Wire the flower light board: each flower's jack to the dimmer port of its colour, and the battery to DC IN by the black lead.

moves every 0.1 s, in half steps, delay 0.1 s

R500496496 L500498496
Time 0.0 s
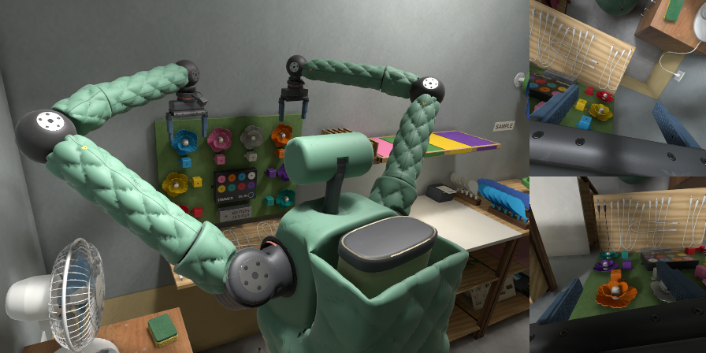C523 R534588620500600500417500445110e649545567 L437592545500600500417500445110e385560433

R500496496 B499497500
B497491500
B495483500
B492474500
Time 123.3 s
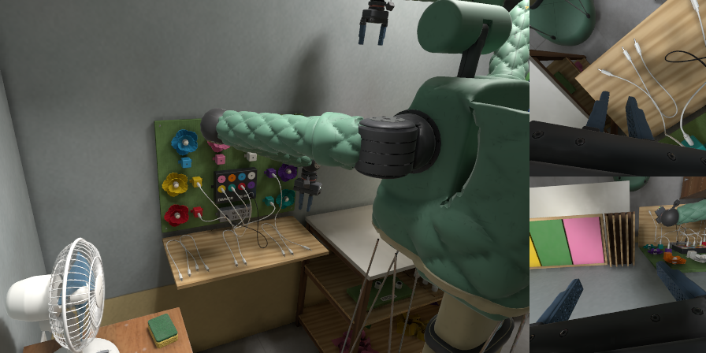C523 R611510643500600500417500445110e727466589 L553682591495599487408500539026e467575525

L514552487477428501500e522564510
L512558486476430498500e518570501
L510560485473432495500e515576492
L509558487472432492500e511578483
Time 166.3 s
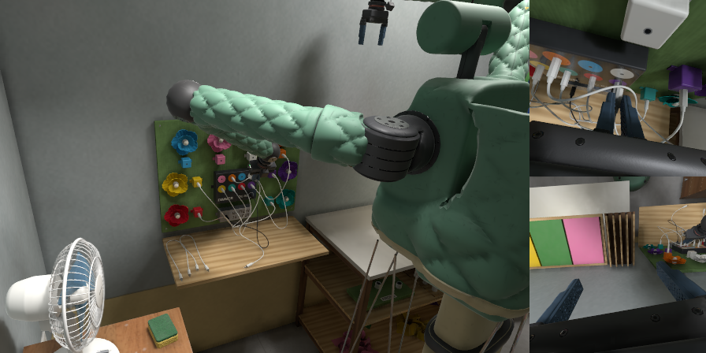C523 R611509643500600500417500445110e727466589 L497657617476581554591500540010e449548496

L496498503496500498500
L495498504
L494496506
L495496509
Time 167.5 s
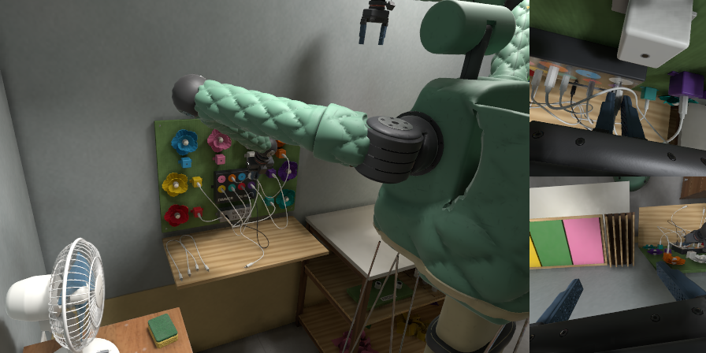C523 R611509642500600500417500445110e726466590 L495657620479585549592500540012e452546500

L490498519
hold
hold
hold
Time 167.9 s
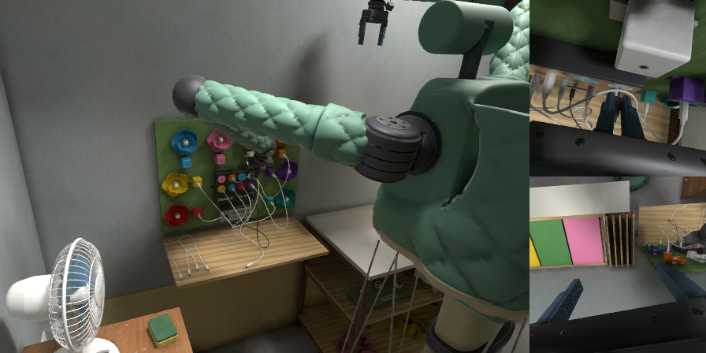C523 R611510643500600500417500445110e726466590 L495657622479585549592500540010e452546501

L495496504
L501496494
L502496492
hold
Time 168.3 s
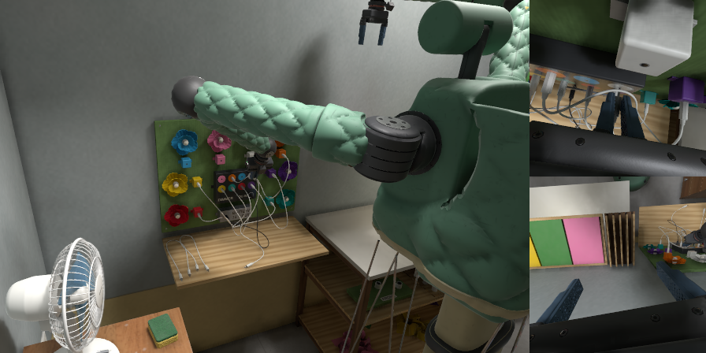C523 R611510643500600500417500445110e726466589 L495657622478583551592500540010e451547500

hold
hold
hold
hold
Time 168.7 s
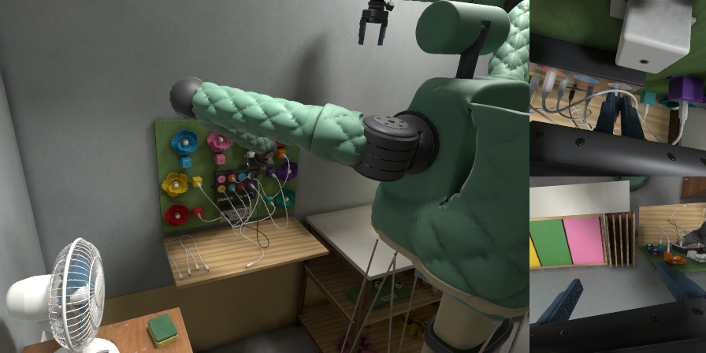C523 R611509643500600500417500445110e727466589 L495657621478583551592500540010e451547499

hold
hold
hold
hold
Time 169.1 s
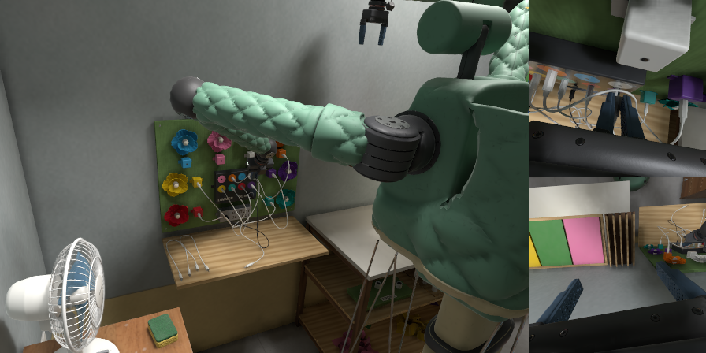C523 R611509643500600500417500445110e727466589 L495657621478583551592500540010e451547499

L503496490
L507494483
L509492475495500497500
L512492470488500496500
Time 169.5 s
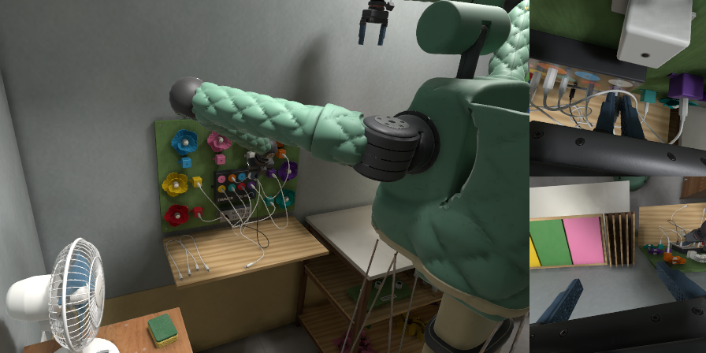C523 R611509643500600500417500445110e727466589 L496657620478583551592500540010e450547498

L514492465480500491500
L517492459471500487500e506486510
L517488459467500485500e501500503
L518488458467500485500e502506505
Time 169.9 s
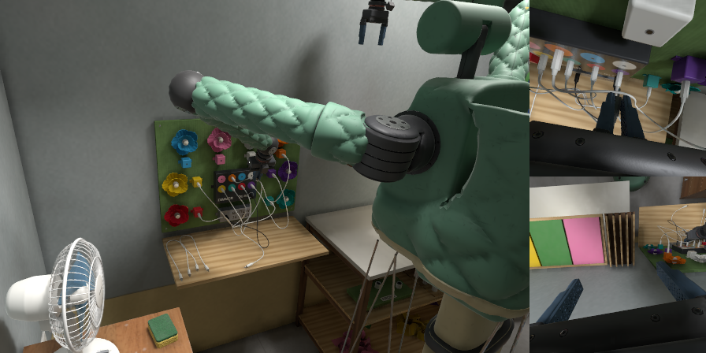C523 R611509643500600500417500445110e727466589 L499656613483591538592500540010e450542497

L516490461471500487500e505502512
L515488467476500489500
L513492471484500491500
L511494476489500494500
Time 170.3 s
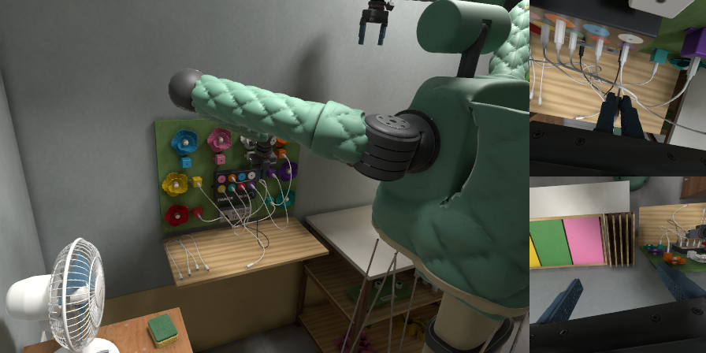C523 R611509643500600500417500445110e727466589 L502654605492598518592500540010e450541497

L505496482495500497500
L503496486
hold
hold
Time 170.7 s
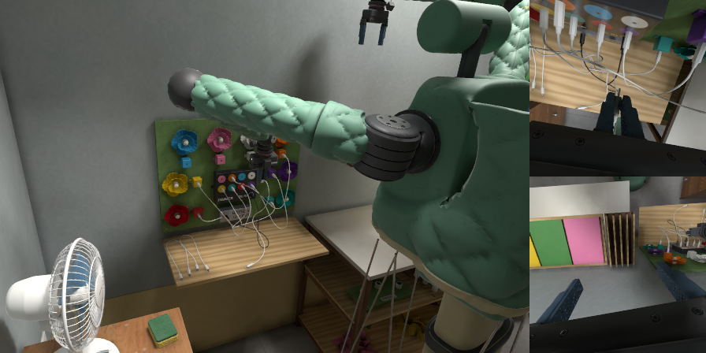C523 R611509643500600500417500445110e727466589 L504653601495599513592499540010e450541496

hold
hold
L499498502504500502500
L496500507511500506500
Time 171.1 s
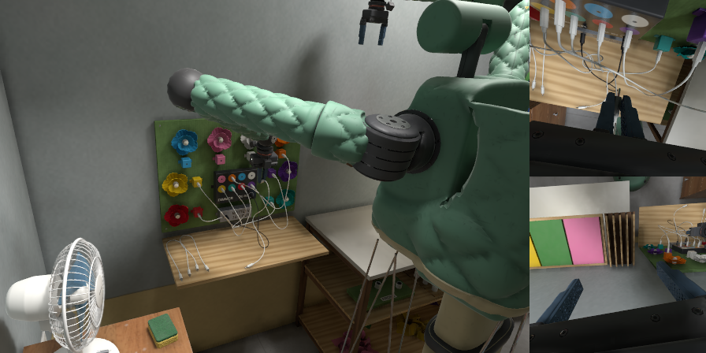C523 R611509643500600500417500445110e727466589 L504653601495599513592500540010e450541496

L490502515520500509500
L485504524527500512500e499510502
L481506531536500517500
L482506538541500520500
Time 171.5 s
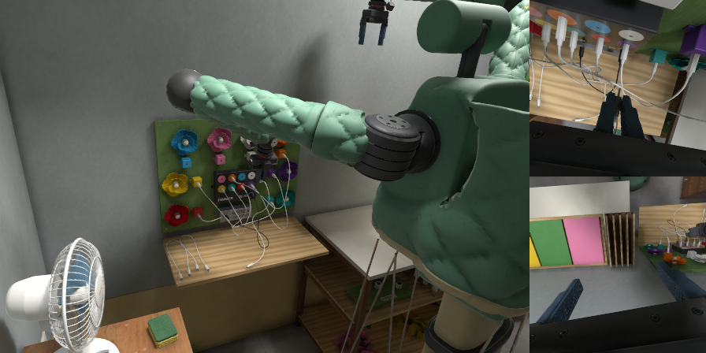C523 R611509643500600500417500445110e727466589 L502654605489596526592500540010e450541495

L482504538542500518500
L484502534537500515500
L484504530526500511500
L486502526517500507500
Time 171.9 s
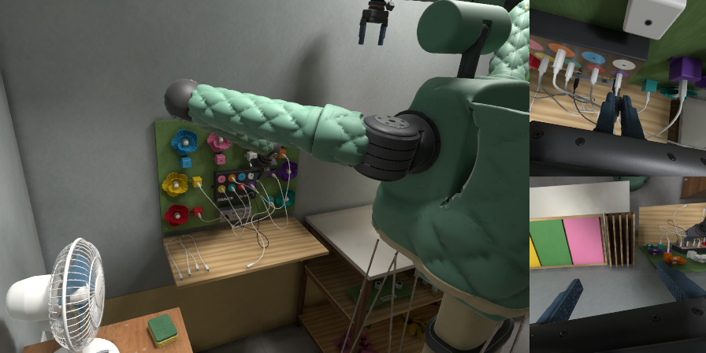C523 R611509643500600500417500445110e727466589 L498656614477582552592500540010e448549493

L490500519
L493498512
hold
hold
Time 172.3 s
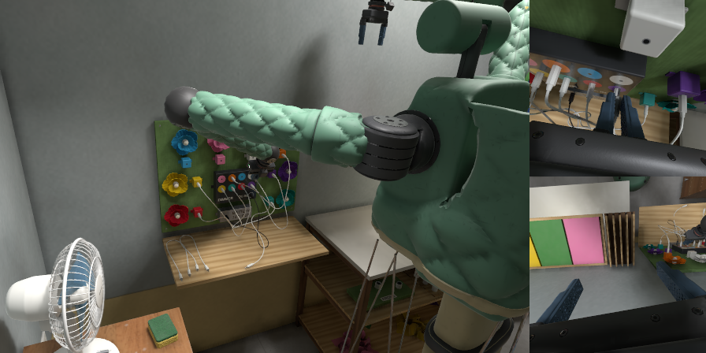C523 R611509643500600500417500445110e727466589 L496657619475577558592500540010e448553494

hold
hold
L499498497
hold
L497498501500498500500
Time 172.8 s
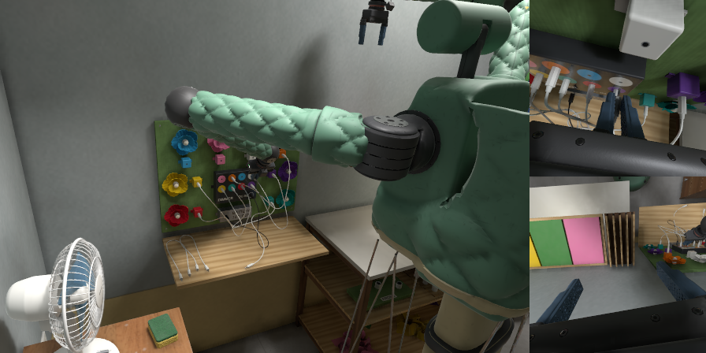C523 R611509643500600500417500445110e727466589 L496657619475577558592500540010e448553494

L495498504
L496498507500498500500
L496496507
L494496506
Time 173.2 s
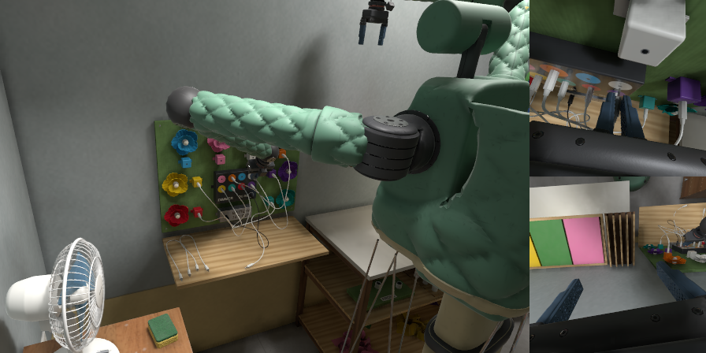C523 R611509643500600500417500445110e727466589 L495657621474577558591500541010e449553496

L494496508
L494498506
L495498504
hold
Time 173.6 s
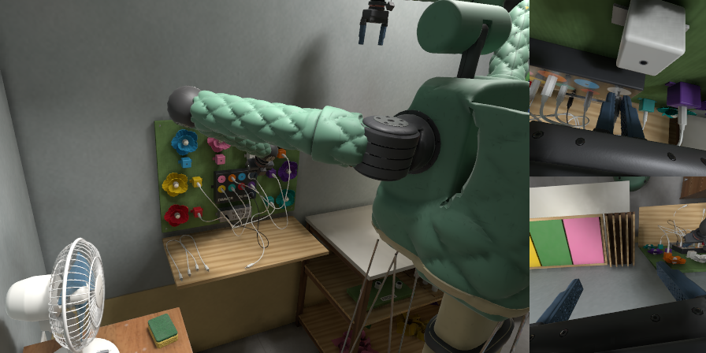C523 R611509643500600500417500445110e727466589 L494657623474578558591500541010e449553497

hold
L497498501
hold
L497498501
L497498501502500501510
L497498501502500501509
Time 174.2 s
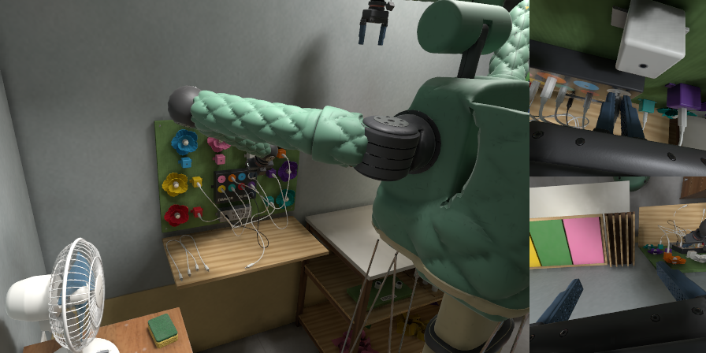C523 R611509643500600500417500445110e727466589 L494657623474578558591500541010e449553497

hold
hold
L500498496
L505500487496500500500
